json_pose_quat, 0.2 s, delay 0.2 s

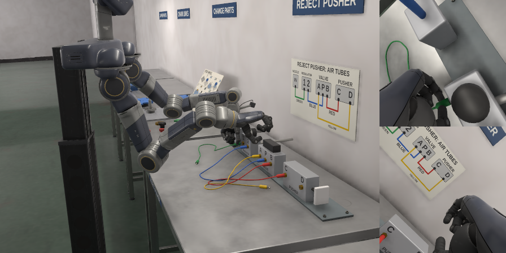R 590 -282 228, 62 1 -79, 75 31 59, 14, tips 17 26 106, 17 67 107, 6 44 75, -10 40 66, -22 39 59. L 558 199 45, 13 -55 -82, 30 -77 57, 0, tips 16 -36 105, 19 -56 109, 7 -45 63, -10 -43 56, -22 -42 51. Base. Camera 293 -1635 631, 3 97 -25, 100 -4 -4
{"right": {"position": [0.590, -0.282, 0.228], "rotation": [0.262, 0.554, 0.766, 0.193], "gripper": 0.014, "thumb": [0.017, 0.026, 0.106], "index": [0.017, 0.067, 0.107], "middle": [0.006, 0.044, 0.075], "ring": [-0.010, 0.040, 0.066], "little": [-0.022, 0.039, 0.059]}, "left": {"position": [0.558, 0.199, 0.045], "rotation": [0.298, 0.940, 0.164, 0.018], "gripper": 0.000, "thumb": [0.016, -0.036, 0.105], "index": [0.019, -0.056, 0.109], "middle": [0.007, -0.045, 0.063], "ring": [-0.010, -0.043, 0.056], "little": [-0.022, -0.042, 0.051]}, "base": [0.000, 0.000, 0.000]}

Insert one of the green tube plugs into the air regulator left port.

{"right": {"index": [0.017, 0.068, 0.107], "little": [-0.021, 0.039, 0.060]}, "left": {"position": [0.567, 0.201, 0.046], "rotation": [0.299, 0.935, 0.191, 0.006], "thumb": [0.021, -0.059, 0.090], "index": [0.025, -0.030, 0.088], "little": [-0.021, -0.042, 0.051]}}
